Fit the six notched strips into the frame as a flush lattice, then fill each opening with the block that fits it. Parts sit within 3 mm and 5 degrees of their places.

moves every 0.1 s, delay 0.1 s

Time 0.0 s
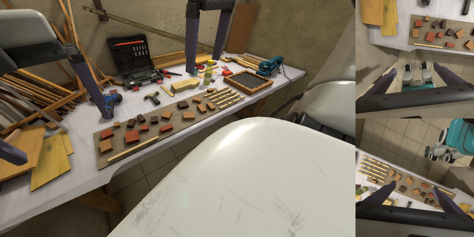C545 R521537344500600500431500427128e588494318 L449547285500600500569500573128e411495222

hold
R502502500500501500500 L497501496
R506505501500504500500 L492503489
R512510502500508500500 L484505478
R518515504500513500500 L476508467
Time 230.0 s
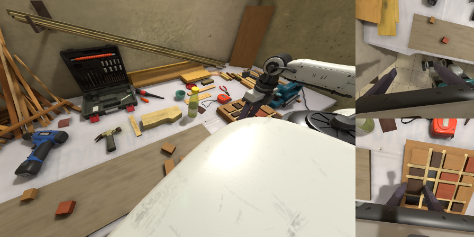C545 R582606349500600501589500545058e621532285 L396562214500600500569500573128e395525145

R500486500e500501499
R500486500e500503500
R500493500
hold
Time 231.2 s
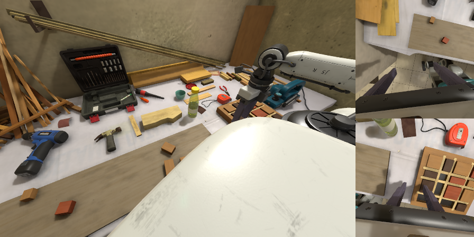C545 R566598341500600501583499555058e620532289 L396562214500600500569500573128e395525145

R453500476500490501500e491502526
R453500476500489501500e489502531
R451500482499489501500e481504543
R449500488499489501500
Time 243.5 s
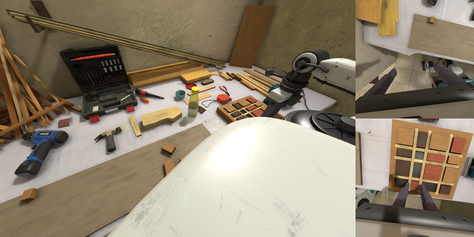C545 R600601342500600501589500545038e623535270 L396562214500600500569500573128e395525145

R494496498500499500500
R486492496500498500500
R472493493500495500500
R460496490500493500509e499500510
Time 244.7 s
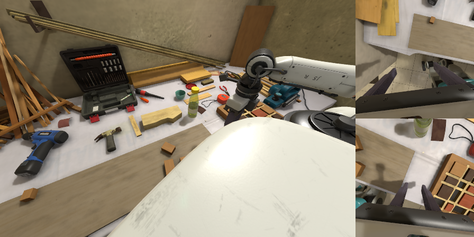C545 R550598331501600500574499568047e617534298 L396562214500600500569500573128e395525145

R449500496500492501500
R449500493500492501500
R450500489500492501500
R451500485500492501500
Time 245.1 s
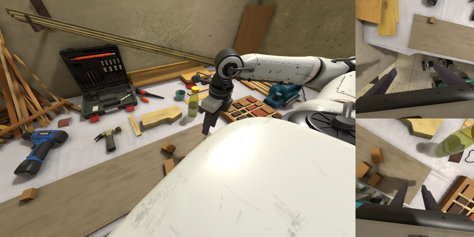C545 R528598328500600500565500576047e603535322 L396562214500600500569500573128e395525145

R453500480500492500500
R454500477500492500500
R453500480499492501500e444502533
R452500484499492501500
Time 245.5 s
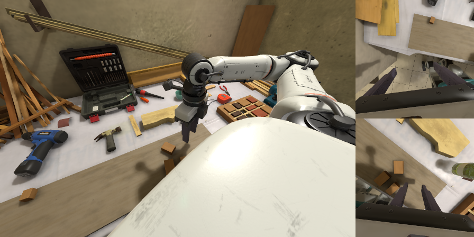C545 R507598319501600500555500583047e579538340 L396562214500600500569500573128e395525145

R455501488500492501500
R462503489500493501500
R476506493
R490509498500499501500
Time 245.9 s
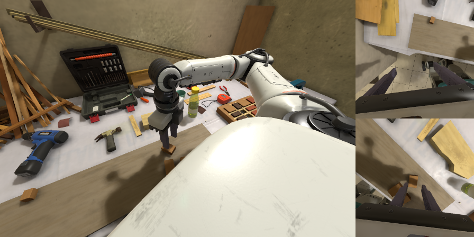C545 R491600315500600500547500588047e559540346 L396562214500600500569500573128e395525145

R498507500
R500503500
hold
hold
hold
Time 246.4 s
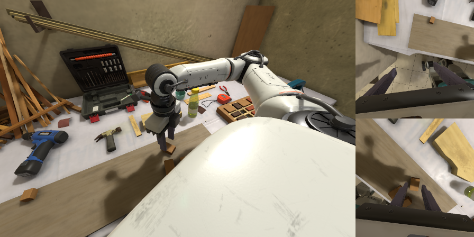C545 R491602315500600500547500588047e559541346 L396562214500600500569500573128e395525145

R501509499
R501517498
R501517498
R501513499
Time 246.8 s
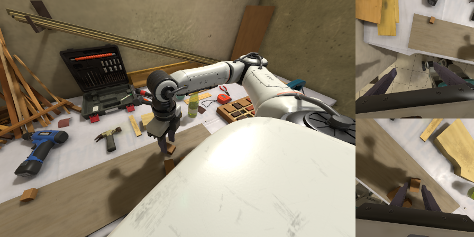C545 R491607314500600500547500588047e559543346 L396562214500600500569500573128e395525145

R500508500
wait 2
R500500500500500500460
R500500500500500500460
R500500500500500500460
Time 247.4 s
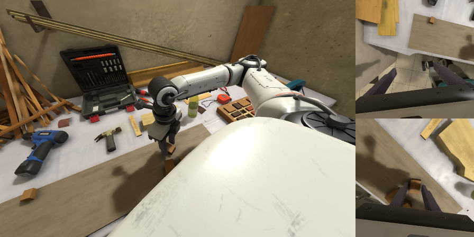C545 R491609314500600500547500588047e559544346 L396562214500600500569500573128e395525145

hold
R500500500500500500466
hold
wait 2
R500490500
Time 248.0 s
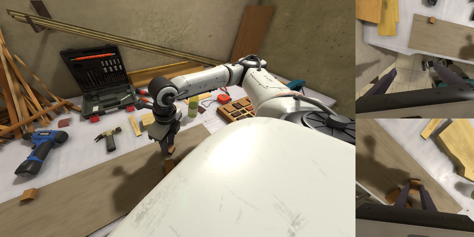C545 R491609314500600500547500588034e559544346 L396562214500600500569500573128e395525145

R503479501500499500500
R514472503500496500500
R527470506500492499500
R540477511500489499500
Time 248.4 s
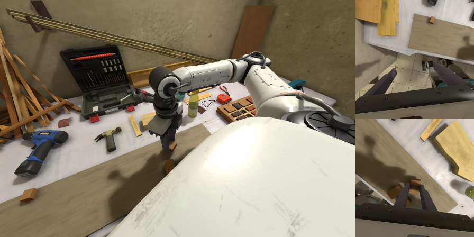C545 R495600315499600500543500590034e566539344 L396562214500600500569500573128e395525145

R547487515500486500500
R549495521500485500500
R549499525500485499500
R550500523500485499500
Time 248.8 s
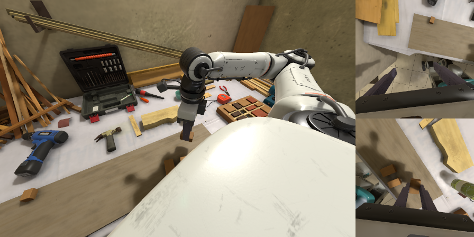C545 R515595323499600500524500597034e593536331 L396562214500600500569500573128e395525145

R551500519500486499500e549496454
R553500514500486499500e543500450
R554500509500486499500
R554500504501485499500
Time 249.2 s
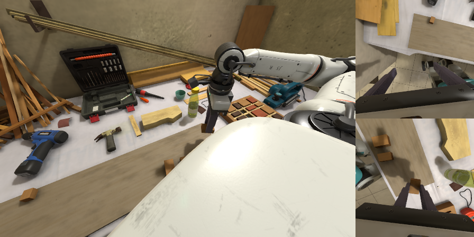C545 R538595330499600499502501600034e613535308 L396562214500600500569500573128e395525145

R555500500501485499500
R555499501500485499500
R554500505500484499500e513506450
R553500509500484499500e508507459
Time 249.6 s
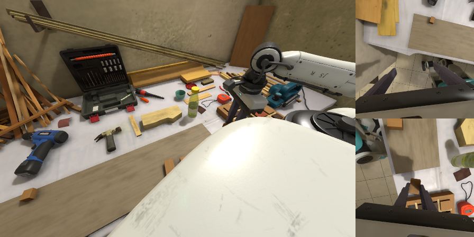C545 R562594331499600500480500598034e622536282 L396562214500600500569500573128e395525145

R552500512500485500500e504504468
R549502512500486499500e503501476
R543506510500488499500e500503483
R526510506500492499500
